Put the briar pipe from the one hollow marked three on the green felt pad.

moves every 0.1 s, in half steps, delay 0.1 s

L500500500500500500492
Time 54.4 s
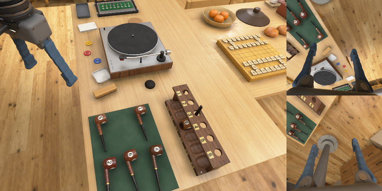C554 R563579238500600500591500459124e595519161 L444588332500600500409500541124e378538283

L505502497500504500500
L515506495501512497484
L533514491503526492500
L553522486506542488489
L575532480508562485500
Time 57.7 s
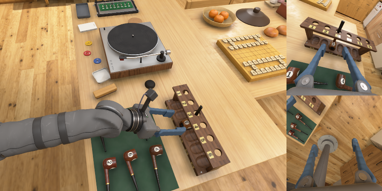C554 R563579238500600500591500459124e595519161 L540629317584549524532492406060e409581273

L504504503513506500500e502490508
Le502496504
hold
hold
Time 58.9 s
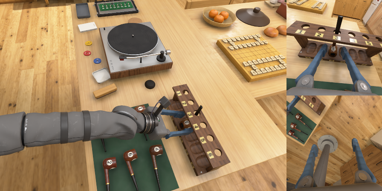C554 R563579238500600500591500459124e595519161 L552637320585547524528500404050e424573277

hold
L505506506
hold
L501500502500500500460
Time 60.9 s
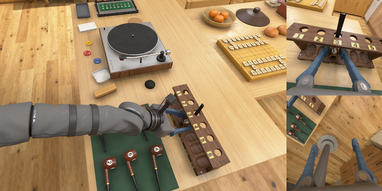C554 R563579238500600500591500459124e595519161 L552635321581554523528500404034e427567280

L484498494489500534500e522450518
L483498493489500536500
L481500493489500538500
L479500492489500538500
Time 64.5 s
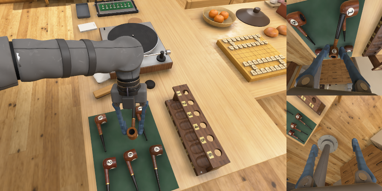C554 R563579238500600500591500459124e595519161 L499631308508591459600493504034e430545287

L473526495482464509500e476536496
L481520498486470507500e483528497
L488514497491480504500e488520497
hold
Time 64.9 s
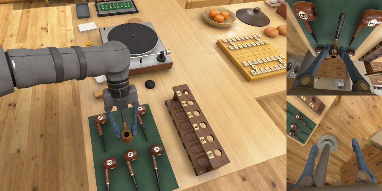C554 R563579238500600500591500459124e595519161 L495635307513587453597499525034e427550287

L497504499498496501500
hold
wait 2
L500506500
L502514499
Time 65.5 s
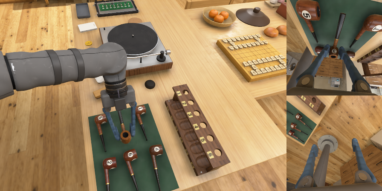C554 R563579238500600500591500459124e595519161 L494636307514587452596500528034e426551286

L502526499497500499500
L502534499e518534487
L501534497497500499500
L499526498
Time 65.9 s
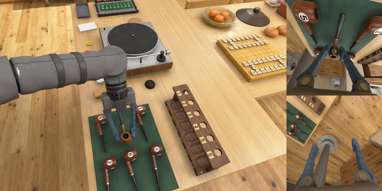C554 R563579238500600500591500459124e595519161 L495640306514586451596500528034e429555285

L500516500
hold
hold
hold
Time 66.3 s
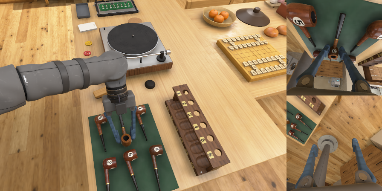C554 R563579238500600500591500459124e595519161 L495643306514586451596500528034e430557284

L500500500500500500520
hold
hold
hold
hold
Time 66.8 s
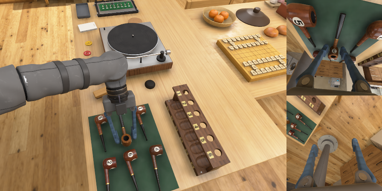C554 R563579238500600500591500459124e595519161 L495643306514586451596500528054e430557284

hold
L500498500
L498484501
L498462505500500500507
L497428512
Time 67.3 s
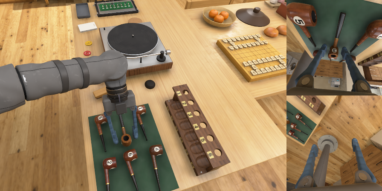C554 R563579238500600500591500459124e595519161 L494640307514586451596500528054e429556285

L496398520500500500540
L491380528500500500540
L490378531498500501540
L490398529498500501540
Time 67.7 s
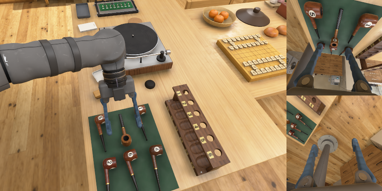C554 R563579238500600500591500459124e595519161 L494622311514586451596500528094e424547288

L493424523498502501530
L493456514
hold
hold
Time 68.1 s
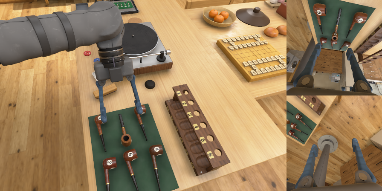C554 R563579238500600500591500459124e595519161 L492612314514586451596500527094e424542289

hold
hold
hold
hold
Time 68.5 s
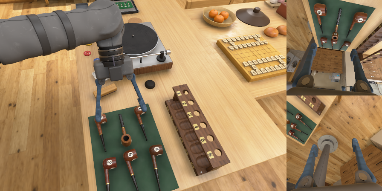C554 R563579238500600500591500459124e595519161 L492612314514586450596500527124e425542289

hold
hold
hold
hold
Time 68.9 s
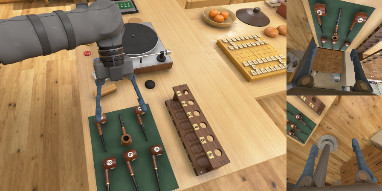C554 R563579238500600500591500459124e595519161 L492612314514586450596500527124e425542289

hold
hold
hold
hold
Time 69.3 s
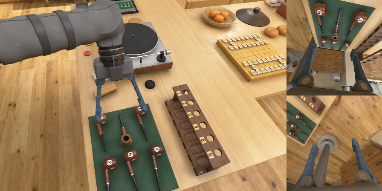C554 R563579238500600500591500459124e595519161 L492612314514586450596500527124e425542289

done
